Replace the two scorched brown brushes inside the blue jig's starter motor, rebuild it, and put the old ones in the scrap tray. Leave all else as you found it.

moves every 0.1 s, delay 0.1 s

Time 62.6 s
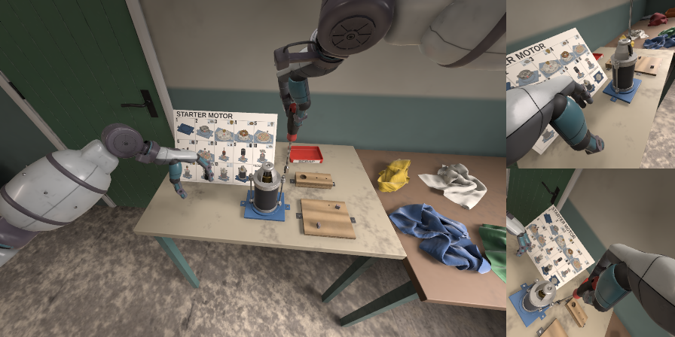C544 R523554360516598508486494599011t522537652i523582655m509555579e625491292 L449619361523595480434500425084t522494653i533390655m509390654e350598267

R498501503501560498500e433473537
R499502504500561498500e429471531
R500501504500561497500e425460519
R500500502500561497500e425455509
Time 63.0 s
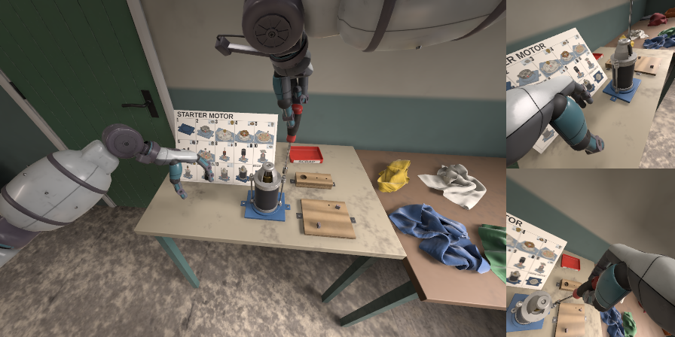C544 R523555360516598493564495577011t522537652i523582655m509555579e599479303 L449619361523595480434500425084t522494653i533390655m509390654e350599267

R500499501500562497500e435470508
R501499501500562498500
R502502502500561499500e469508516
R504503503500561499500
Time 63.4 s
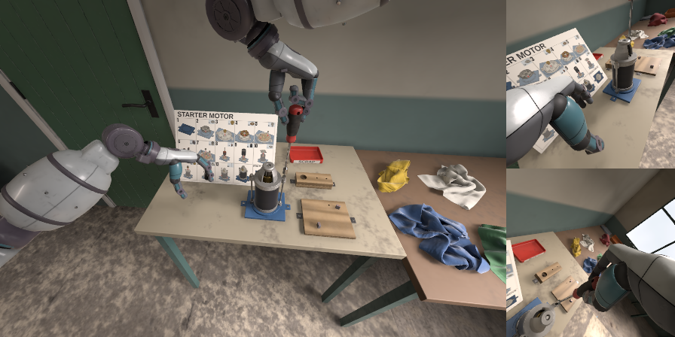C544 R523556361506598482600494501011t522537652i523582655m509555579e580474308 L449619361524595480434500425084t522494653i534390655m509390654e351599268

R503501502499554499500
R501500500498533499500
hold
hold
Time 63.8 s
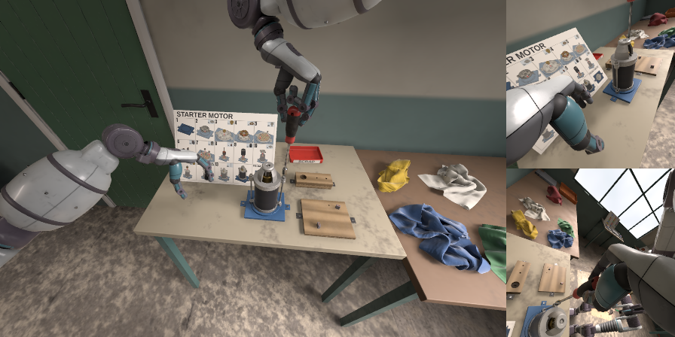C544 R523556361496598481583493445011t522537652i523582655m509555579e577477310 L449619361523595480434500425084t522494653i533390655m509390654e350599267

hold
hold
hold
hold
